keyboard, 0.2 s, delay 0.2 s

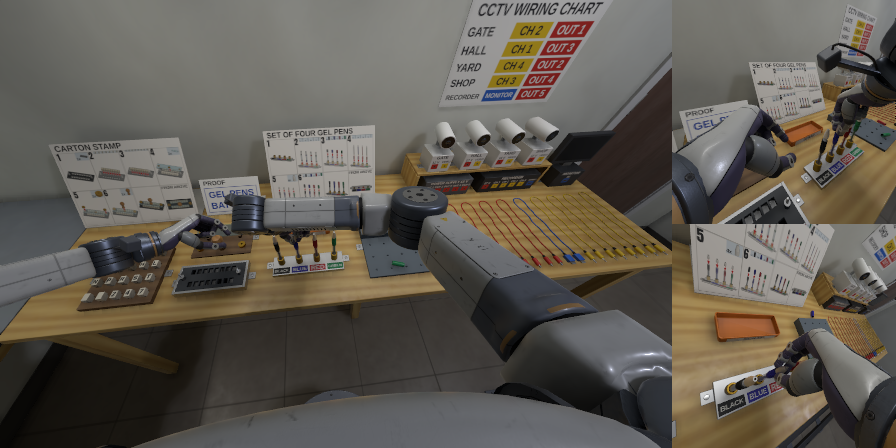R -122 519 401, -1 100 0, 59 0 81, 3, tips 14 38 124, 24 56 125, 6 55 125, -10 42 56, -22 42 51. L -305 481 372, 72 68 12, -13 30 -94, 10, tips 15 -29 124, 15 -64 125, 7 -44 74, -10 -40 66, -21 -39 60. Base. Head -7 49. Camera 656, 0 75 66, 100 0 0

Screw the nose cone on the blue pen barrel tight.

R> d1 x3
